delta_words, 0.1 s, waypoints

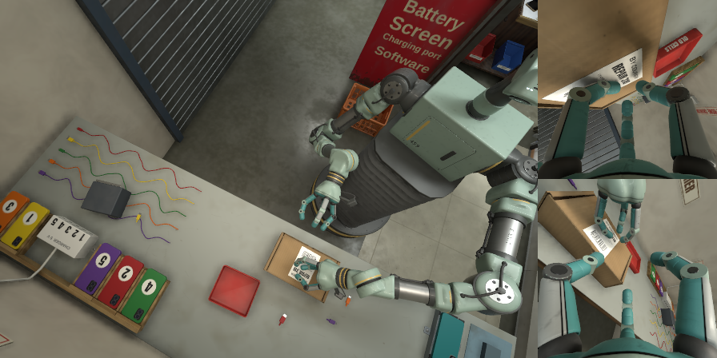R 181 843 126, -45 26 -86, -83 -48 29, 74, tips 0 -45 147, 39 22 147, -39 23 147. L 137 899 -29, -70 70 13, -28 -10 -95, 27, tips 0 23 147, 18 -10 146, -19 -11 147. Base. Camera 1857, 3 95 32, 100 -3 0

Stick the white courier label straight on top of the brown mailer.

R down 1 close 1t500500500i500500500m500500500 L right 1 up 6 away 6 tipaway 0 open 7t500500500i509490503m500500500 B500501500
